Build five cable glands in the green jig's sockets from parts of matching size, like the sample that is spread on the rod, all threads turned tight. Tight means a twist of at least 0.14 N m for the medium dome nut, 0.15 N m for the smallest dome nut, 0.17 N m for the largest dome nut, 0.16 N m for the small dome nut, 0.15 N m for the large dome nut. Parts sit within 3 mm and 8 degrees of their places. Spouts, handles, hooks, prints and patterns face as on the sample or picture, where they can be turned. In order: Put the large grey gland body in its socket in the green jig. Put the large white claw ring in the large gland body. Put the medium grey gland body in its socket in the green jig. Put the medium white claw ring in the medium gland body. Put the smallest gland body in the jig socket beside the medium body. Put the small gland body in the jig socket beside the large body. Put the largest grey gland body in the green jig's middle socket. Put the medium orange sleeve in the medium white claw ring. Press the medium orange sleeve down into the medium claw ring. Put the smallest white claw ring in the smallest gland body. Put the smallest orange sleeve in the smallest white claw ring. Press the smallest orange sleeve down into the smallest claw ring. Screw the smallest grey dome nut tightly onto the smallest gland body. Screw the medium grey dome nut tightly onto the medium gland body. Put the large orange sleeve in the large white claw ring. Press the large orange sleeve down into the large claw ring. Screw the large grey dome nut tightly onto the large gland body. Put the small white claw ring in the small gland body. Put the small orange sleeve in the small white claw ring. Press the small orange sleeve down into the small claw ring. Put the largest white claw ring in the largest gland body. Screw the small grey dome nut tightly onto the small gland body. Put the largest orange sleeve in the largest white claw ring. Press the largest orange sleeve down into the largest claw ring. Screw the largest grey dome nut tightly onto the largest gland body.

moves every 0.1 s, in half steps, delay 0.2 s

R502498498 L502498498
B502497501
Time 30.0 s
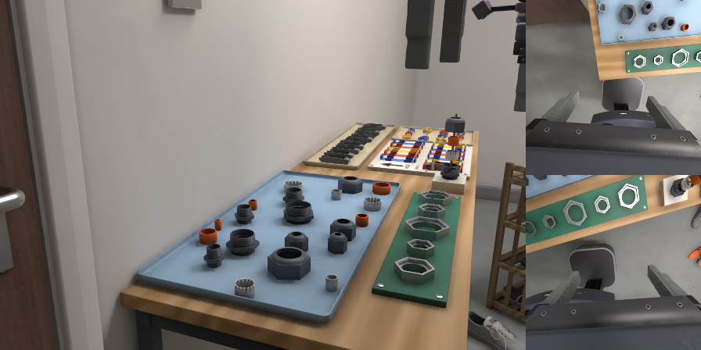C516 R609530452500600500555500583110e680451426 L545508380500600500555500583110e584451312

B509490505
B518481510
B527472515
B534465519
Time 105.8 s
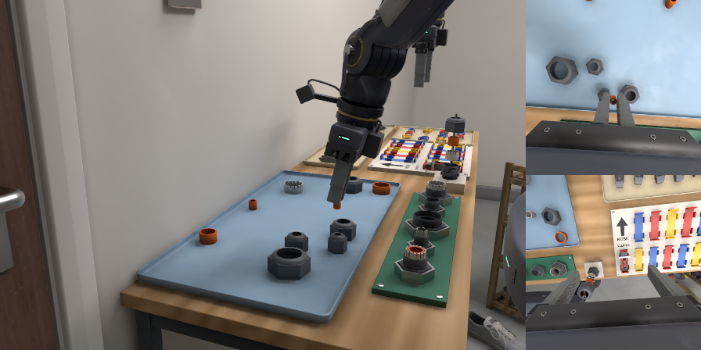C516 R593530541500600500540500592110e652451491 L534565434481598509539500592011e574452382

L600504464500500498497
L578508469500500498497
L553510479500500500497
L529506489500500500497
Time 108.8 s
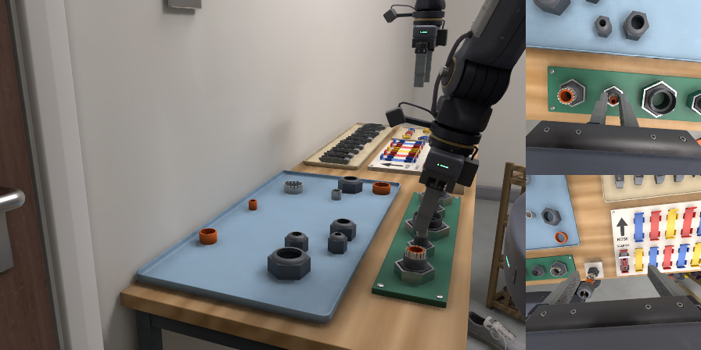C516 R593530541500600500540500592110e651451492 L560572425479598508540501592018e586448382

L502490498490500473500
L504494497487500472500
L504496497491500479500
L504496497
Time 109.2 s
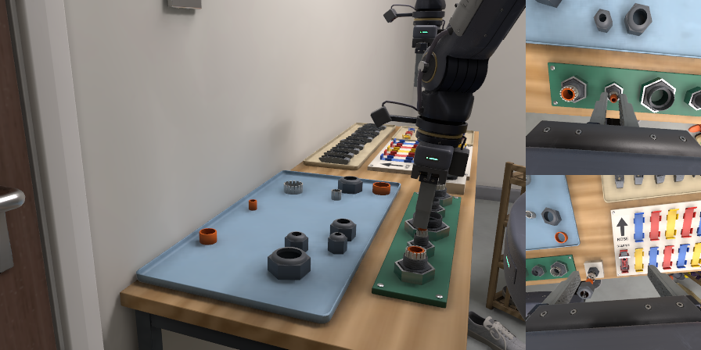C516 R593530541500600500540500592110e652451491 L560571425497600501540500592018e578450379

hold
hold
hold
L502500498502500500488
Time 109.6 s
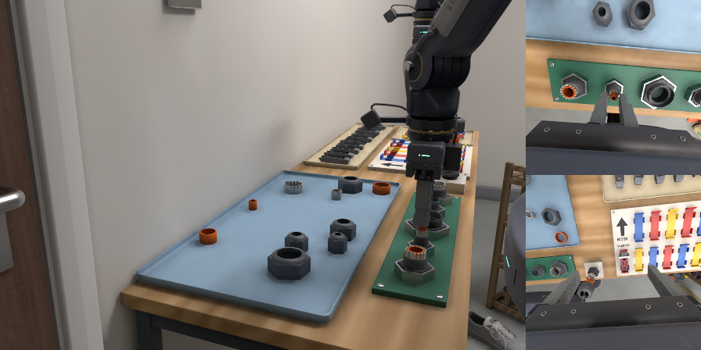C516 R593530541500600500540500592110e652451491 L560570425500600500540500592018e577451379

hold
hold
L500498500
hold
hold
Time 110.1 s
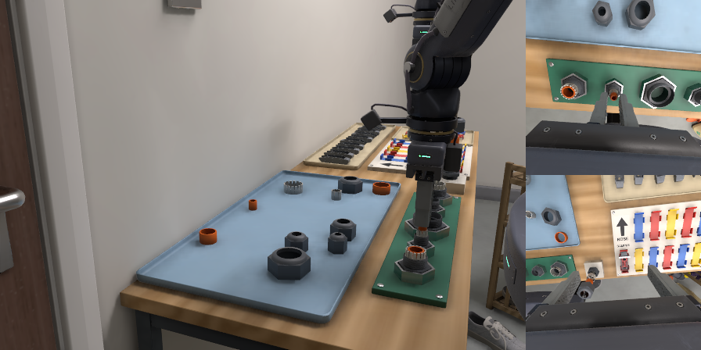C516 R593530541500600500540500592110e652451491 L561570425500600500540500592014e577451378

L502504498
L502510498
L502516498
L502518498
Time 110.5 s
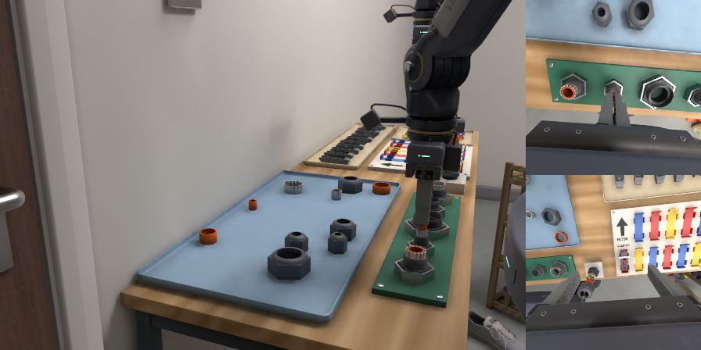C516 R593530541500600500540500592110e652451491 L560571425500600500540500592002e576451379

L502514498
L502508498
hold
hold
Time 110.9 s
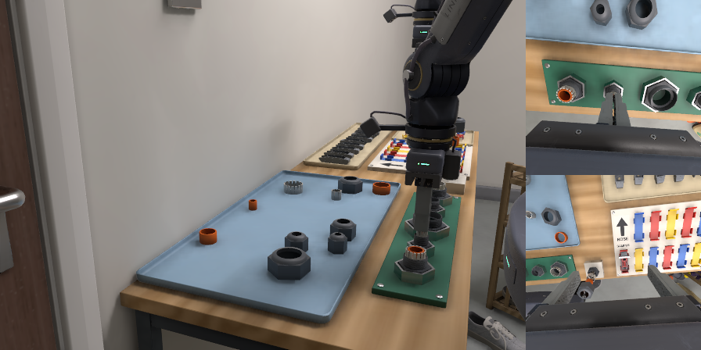C516 R593530541500600500540500592110e651451492 L560573425500600500540500592002e575451381

L496490499500496500500
L486474500500490500534
L459470507500482500500
L431478511500474500500
L415490513500470500500
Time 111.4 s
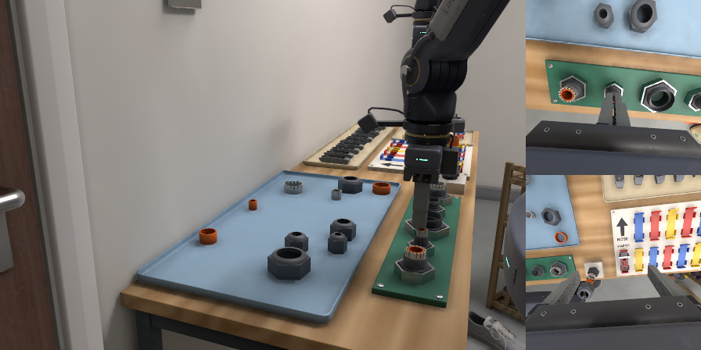C516 R593530541500600500540500592110e651451492 L558570425500600500535500594002e576451379

L413498516500470502500
L415508515500470502500
L421516514500470500500
L449524508500478500500
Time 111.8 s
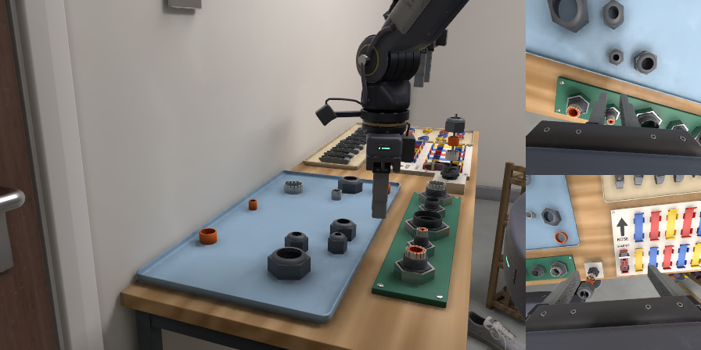C516 R593530541500600500540500592110e652451491 L537569430500600500511500599036e569454384

L472526502500486502500
L490516500
hold
hold
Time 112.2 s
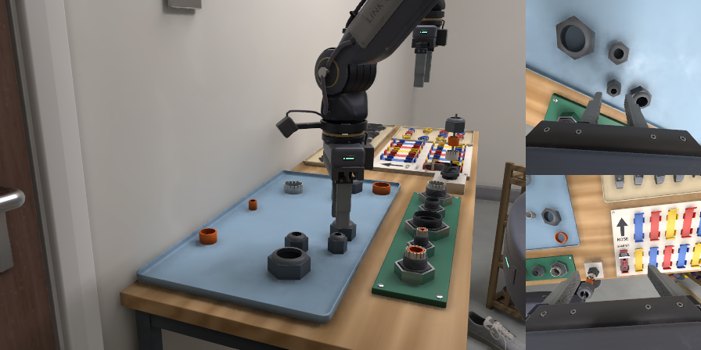C516 R593530541500600500540500592110e652451491 L529573431500600500499500600036e564458390

hold
L502518498
L502534498500502500500
L502536498
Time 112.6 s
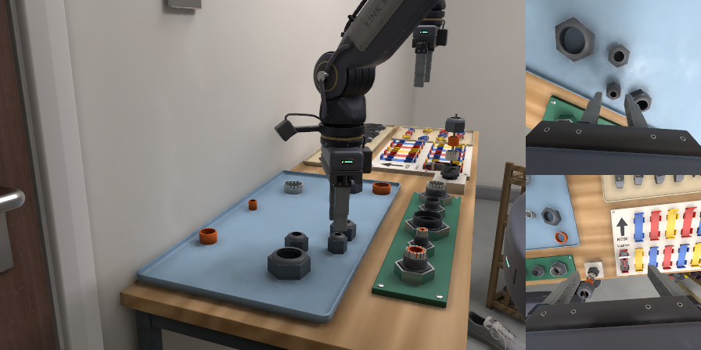C516 R593530540500600500540500592110e652451491 L529575431500600500499500600036e563458390

L502530500
L502522500
L502512498502500500483
L502506498
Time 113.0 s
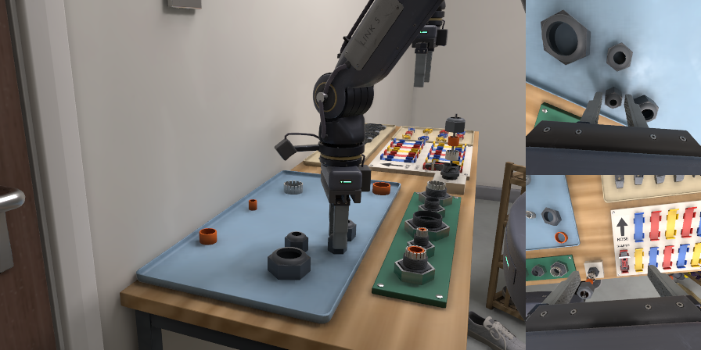C516 R593530541500600500540500592110e652451491 L529582431500600500500500600036e560461394

L502502498
hold
hold
hold
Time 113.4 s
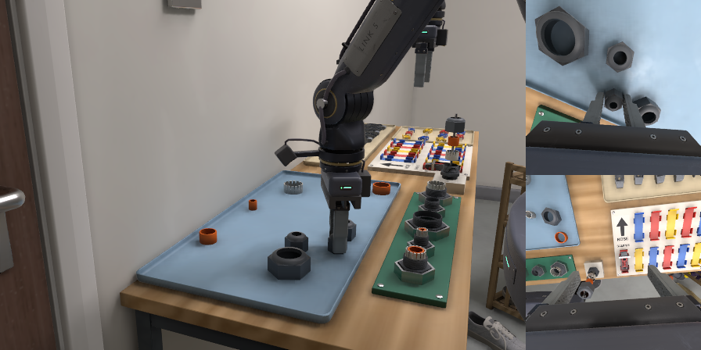C516 R593530541500600500540500592110e652451491 L529583431500600500500500600027e560462394

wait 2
L500480498500500500490
L502460498500498500500
L510442496500492500500
L521432495500484500500
